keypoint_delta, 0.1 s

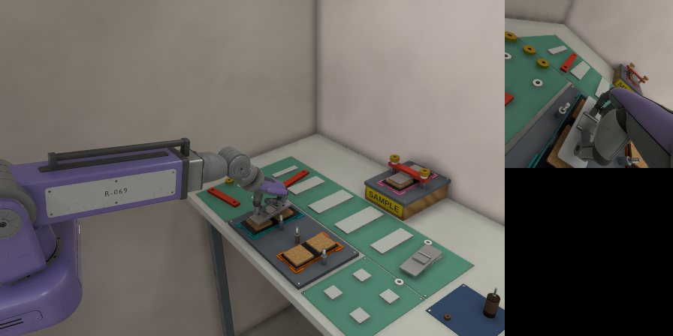R 1 725 1014, 0 100 0, 83 0 55, 9, tips 18 26 104, 18 68 105, 7 33 70, -8 29 65, -17 31 57. Base. Camera 766, -3 50 87, 100 7 0

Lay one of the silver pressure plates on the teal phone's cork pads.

R499503499508500505493500494t500504498i501496498m500500500r500500499l500500501
